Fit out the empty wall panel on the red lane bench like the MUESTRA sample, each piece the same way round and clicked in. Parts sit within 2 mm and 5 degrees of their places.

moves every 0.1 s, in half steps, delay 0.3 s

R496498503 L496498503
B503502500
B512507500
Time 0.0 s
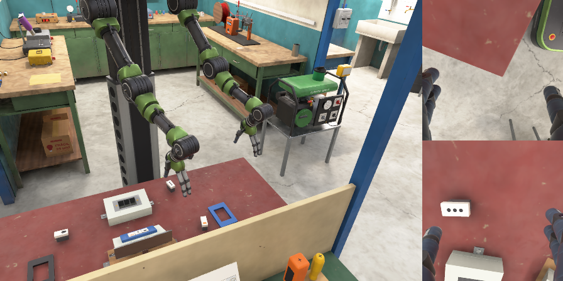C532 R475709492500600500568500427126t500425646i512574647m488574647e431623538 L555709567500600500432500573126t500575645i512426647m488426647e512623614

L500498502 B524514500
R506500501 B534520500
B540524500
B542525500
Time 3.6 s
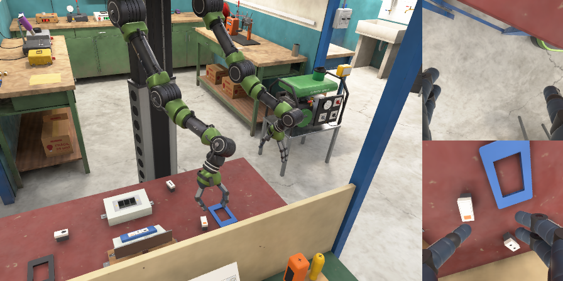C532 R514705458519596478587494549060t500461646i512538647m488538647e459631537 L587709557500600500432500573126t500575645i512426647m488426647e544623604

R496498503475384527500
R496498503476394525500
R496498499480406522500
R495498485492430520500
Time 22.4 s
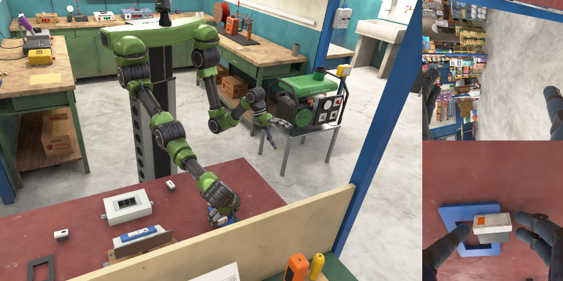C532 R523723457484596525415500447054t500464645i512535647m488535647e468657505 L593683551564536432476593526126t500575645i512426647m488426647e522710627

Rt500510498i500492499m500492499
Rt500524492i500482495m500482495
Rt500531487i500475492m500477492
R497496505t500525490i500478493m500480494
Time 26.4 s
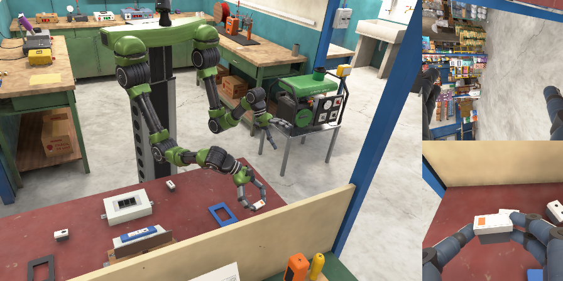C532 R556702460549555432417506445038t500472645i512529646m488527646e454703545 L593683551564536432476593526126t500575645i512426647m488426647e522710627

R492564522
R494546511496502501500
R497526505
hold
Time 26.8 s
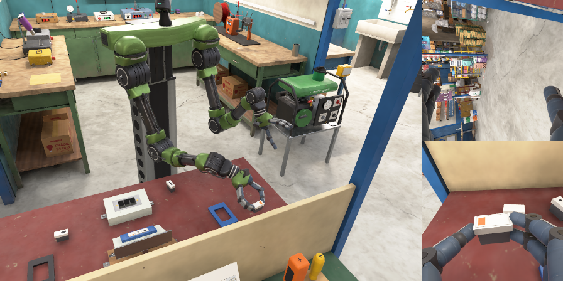C532 R556712466549541423415501447038t500472645i512529646m488527646e448708553 L593683551564536432476593526126t500575645i512426647m488426647e522710627

hold
hold
hold
R500514500
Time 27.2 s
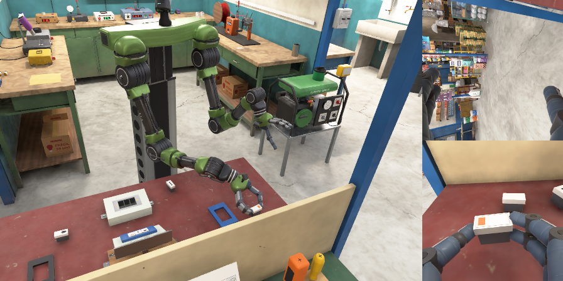C532 R556717467548540422415500447038t500472645i512529646m488527646e447709554 L593683551564536432476593526126t500575645i512426647m488426647e522710627

R500530500
R502538500500500502500
R500536500
R500526500
R500518500t500511497i500489497m500491498
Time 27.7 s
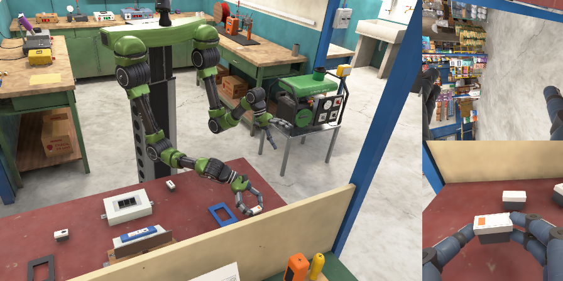C532 R556720467548540422415500447038t500472645i512529646m488527646e447709554 L593683551564536432476593526126t500575645i512426647m488426647e522710627

Rt500504499i500496499m500497499
Rt500499500i500501500m500501500
Rt500498500i500502500m500502500
Rt500497500i500503500m500503500
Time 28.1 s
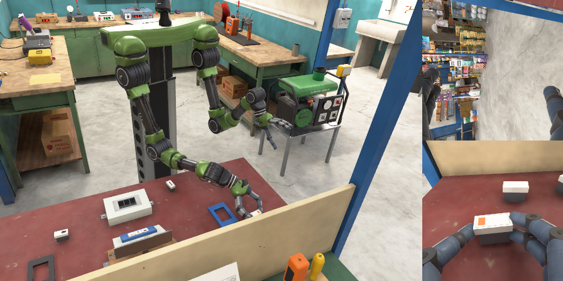C532 R556724466548541422415500447039t500472645i512529646m488527646e447709554 L593683551564536432476593526126t500575645i512426647m488426647e522710627

Rt500496500i500504500m500504500
Rt500492500i500508500m500509500
Ri500506500
hold
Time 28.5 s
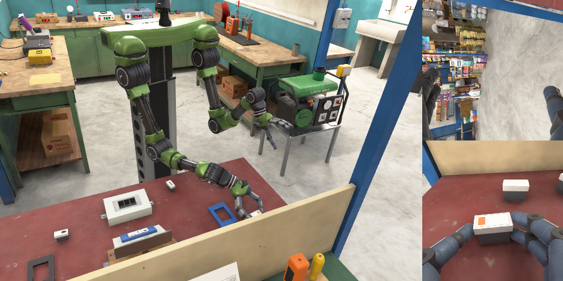C532 R556724466548541422415500447045t500469645i512532646m488530646e447709554 L593683551564536432476593526126t500575645i512426647m488426647e522710627

Rt500497501i500501500
R497496505
R487482517
R478464533
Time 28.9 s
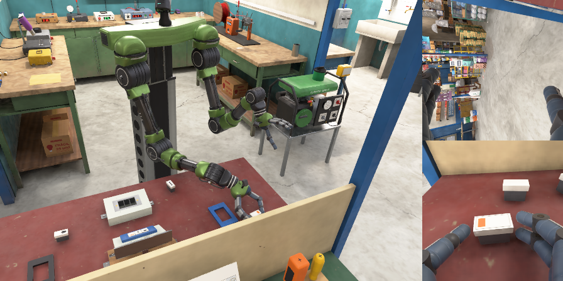C532 R556724466548541422415500447059t500462645i512538646m488538646e447709554 L593683551564536432476593526126t500575645i512426647m488426647e522710627

R473432540
R475414540
R483424528
hold
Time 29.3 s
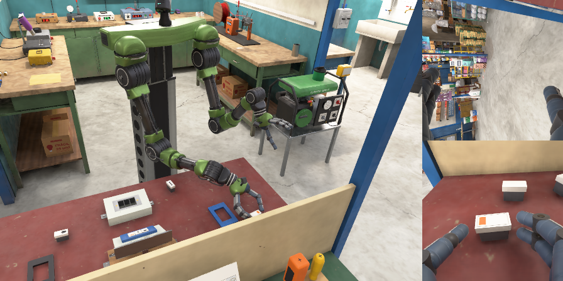C532 R554720470548541422415500447060t500461646i512538646m488538646e445710556 L593683551564536432476593526126t500575645i512426647m488426647e522710627

R495480505
hold
hold
hold
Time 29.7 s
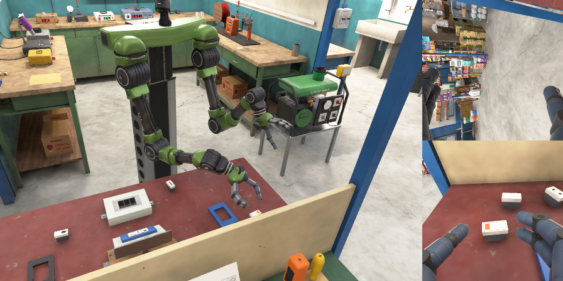C532 R552711473548541422415500447060t500461646i512538646m488538646e444711558 L593683551564536432476593526126t500575645i512426647m488426647e522710627

R502472500498498498500
R508446498498496498500
R518420498499488506500
R522412500503482516500
R521430502509478527500
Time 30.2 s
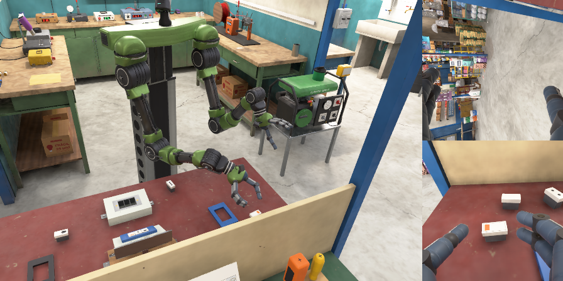C532 R553708473549540422415500447060t500461646i512538646m488538646e445710557 L593683551564536432476593526126t500575645i512426647m488426647e522710627

R513458505515478534500
R504486509520478539500
R494504511522480540500
R486512513523482542500
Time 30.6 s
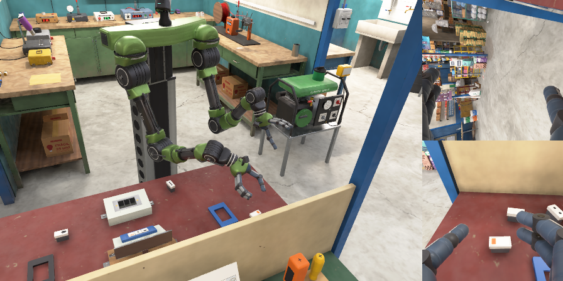C532 R556697473551548429422493438060t500461646i512538646m488538646e452706550 L593683551564536432476593526126t500575645i512426647m488426647e522710627

R480516514525482542500
R474518513525484544500
R470518512527486544500
R465516509527488544500
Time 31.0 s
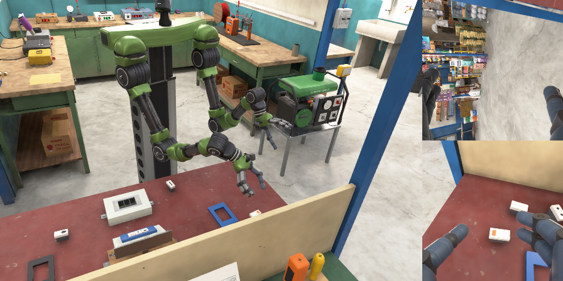C532 R555699475546566441431484429060t500461646i512538646m488538646e459701544 L593683551564536432476593526126t500575645i512426647m488426647e522710627

R463514507527490544500
R462508504529492543500
R465502499531496541500
R476496491534502538500
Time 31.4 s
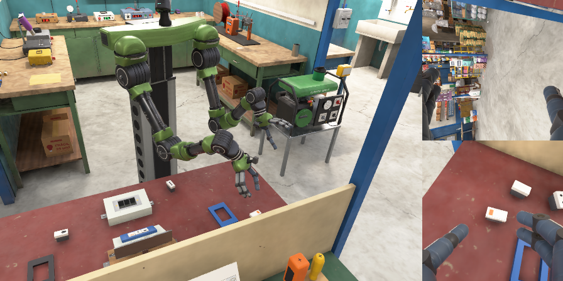C532 R551702477534581452439480423060t500461646i512538646m488538646e464695538 L593683551564536432476593526126t500575645i512426647m488426647e522710627

R488490480535510534500
R510488467535520524500
R528486458533530514500
R544492453529536504500
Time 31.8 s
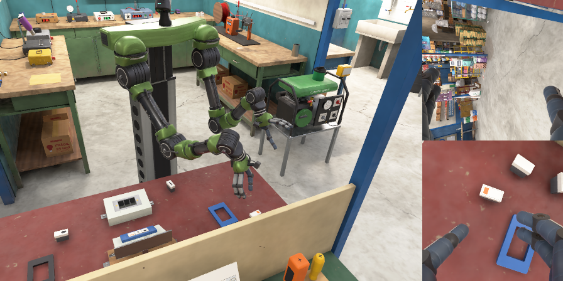C532 R546703476514594470445482419060t500461646i512538646m488538646e470685531 L593683551564536432476593526126t500575645i512426647m488426647e522710627

R552498453526542499500
R551508457524544497500
R544518465524544497500
R530528478521536502500
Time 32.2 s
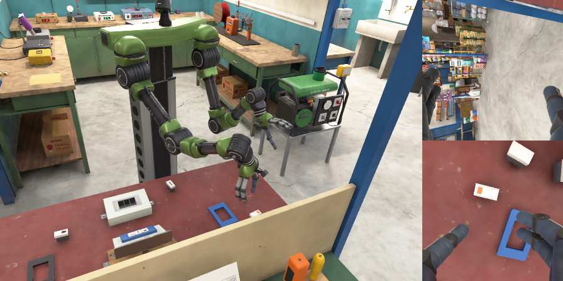C532 R551702469504599485432492427060t500461646i512538646m488538646e476671522 L593683551564536432476593526126t500575645i512426647m488426647e522710627

R515534491519528504500
R506534499513518504500
R500530502
R498520502
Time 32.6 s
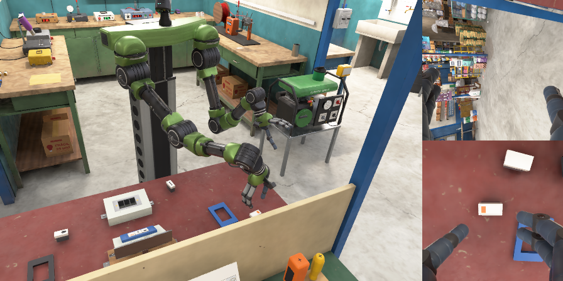C532 R556705465502600496420499440060t500461646i512538646m488538646e480660517 L593683551564536432476593526126t500575645i512426647m488426647e522710627

hold
hold
hold
hold
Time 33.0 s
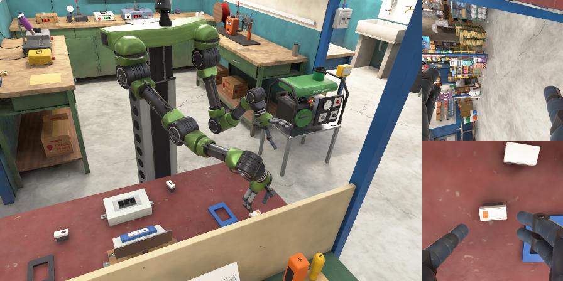C532 R557710465500600500416500445060t500461646i512538646m488538646e480658516 L593683551564536432476593526126t500575645i512426647m488426647e522710627

R498484500 L495484505497500496500
R498472500 L492468510493500493500
R498466500 L488454513490500492500
R498470500 L488450513490500490500
R498480500 L490462510
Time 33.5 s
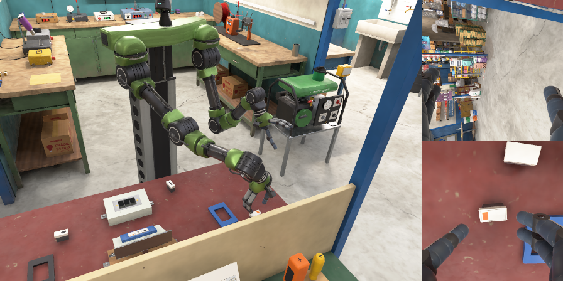C532 R557709465501600500416500445060t500461646i512538646m488538646e480658516 L593681551564534431477594525126t500575645i512426647m488426647e522710627

L493476507495500495500
hold
hold
hold
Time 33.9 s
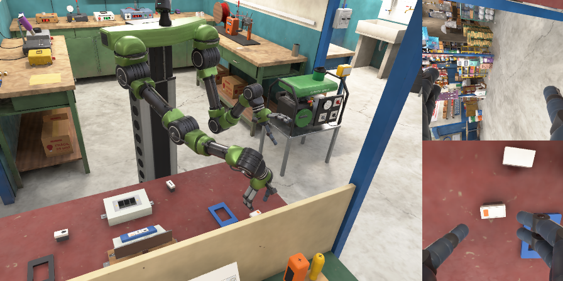C532 R557705465501600500416500445060t500461646i512538646m488538646e480657516 L591675553565529430481596521126t500575645i512426647m488426647e522710627

hold
hold
L498498500
R496498503 L498500498
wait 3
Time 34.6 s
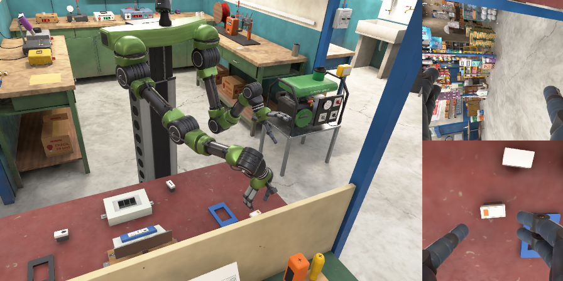C532 R557705465501600500416500445060t500461646i512538646m488538646e480657516 L591674553565528430481596520126t500575645i512426647m488426647e522710627

L497492505498500498500
L495484505
L495484505497500496500
hold
hold
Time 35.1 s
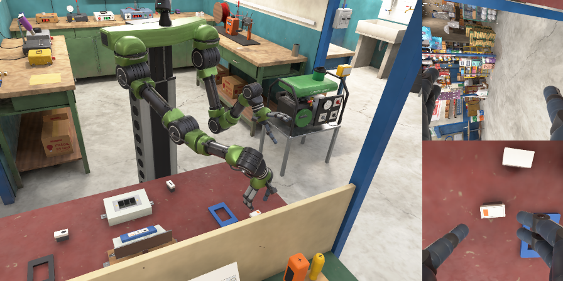C532 R557705465501600500416500445060t500461646i512538646m488538646e480657516 L591674553566527430481596520126t500575645i512426647m488426647e522710627

L498498502
hold
hold
R496502503 L498502502
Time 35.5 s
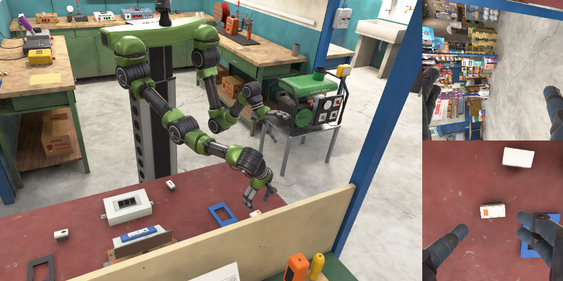C532 R557705465501600500416500445060t500461646i512538646m488538646e480657516 L591673553566526429483597519126t500575645i512426647m488426647e522710627

R496514503e504508497 L498514502e504514497
R496526503e504520497 L498526502e504528497
R496532503e504526497 L498532500e504534497
R498524502e504518497 L500524500e504526497
hold
L498504502
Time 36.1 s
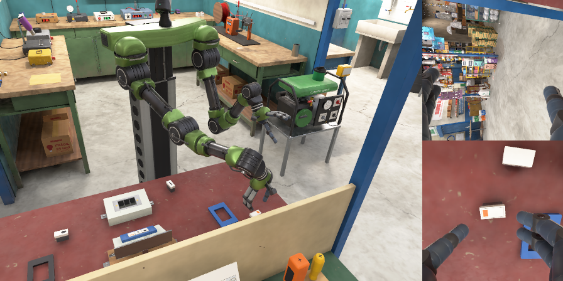C532 R557709465500600500416500445060t500461646i512538646m488538646e480660516 L591676553566526429482597519126t500575645i512426647m488426647e522713627

hold
hold
R496498503
hold
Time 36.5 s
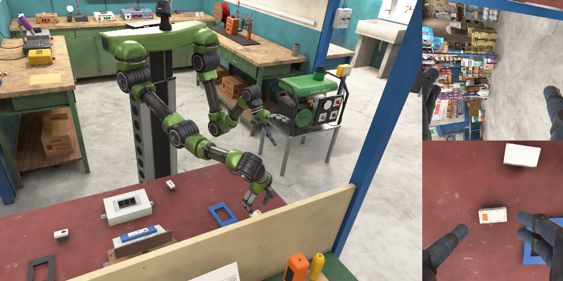C532 R557710465501600500416500445060t500461646i512538646m488538646e480662516 L591678553566526429483597519126t500575645i512426647m488426647e522715627

hold
R498512500500500502500
R500528500t500502500i500498500m500498500
R500544498t500504499i500497500m500497500
R500550500t500502500i500498500m500499500
R498544500m500499500
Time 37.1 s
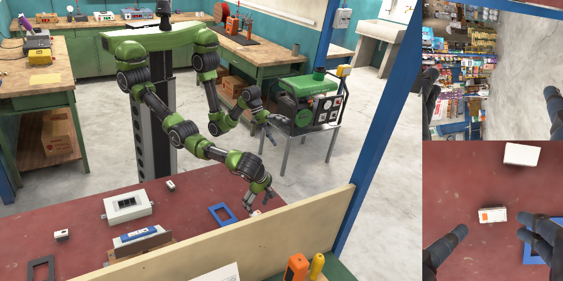C532 R557712465500600500416500445060t500461646i512538646m488538646e481661516 L591678553566526429483597519126t500575645i512426647m488426647e522715627

R496534503
R496520503
hold
R496504503
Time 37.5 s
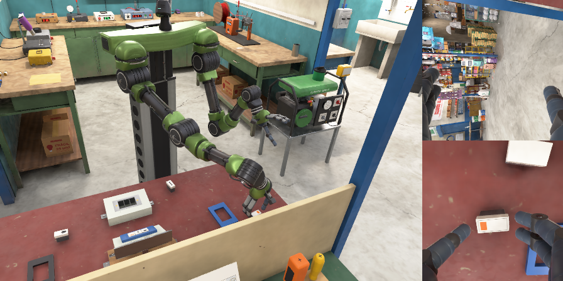C532 R558719464499600500416500445056t500463646i512536646m488536646e481660515 L591678553566526429482597519126t500575645i512426647m488426647e522715627

Rt500503500i500498500m500498500
Rt500505500i500495500m500495500
Rt500505500
Rt500505500i500495500m500495500
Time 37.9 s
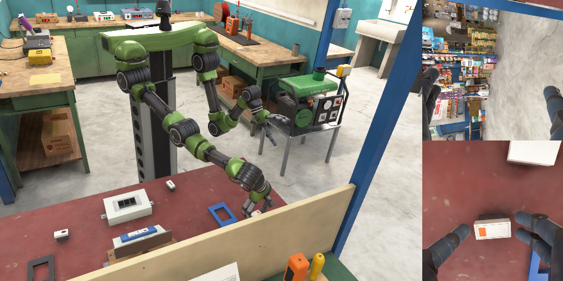C532 R557721464499600500416500445056t500463646i512536646m488536646e481659515 L591678553566526429483597519126t500575645i512426647m488426647e522715627

Rt500504500i500495500m500495500
Rt500507498i500495499
Rt500514496i500490498m500490498
Rt500515496i500490498m500489498
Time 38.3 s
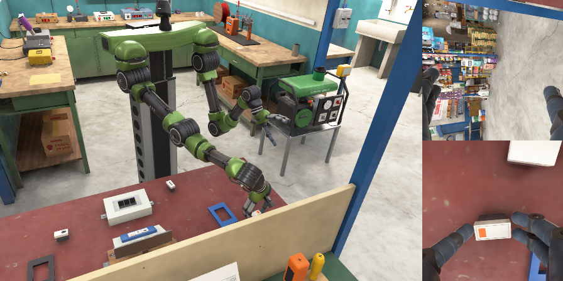C532 R558721464500600500416500445044t500469646i512530647m488530647e481659515 L591678553566526429482597519126t500575645i512426647m488426647e522715627

Rt500512497i500490498
R497488505t500510498i500491498
R497478505t500508498i500492498m500492498
R496460503t500507499i500494499
